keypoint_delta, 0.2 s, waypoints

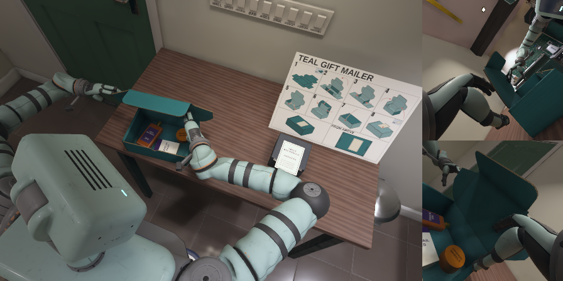R -59 771 483, -15 81 57, -22 -59 78, 75, tips 13 -3 105, 17 85 106, 4 84 105. L -323 767 597, 78 60 -14, -59 80 11, 55, tips 12 -5 104, 17 -73 105, 3 -73 106. Base. Camera 1686, 2 87 49, 100 -2 0

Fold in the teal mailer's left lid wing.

R501513503499502501498492507t501489497i500500500m500500500 L502500480497503500502496499t500500499i501500500m500500500 B500500500
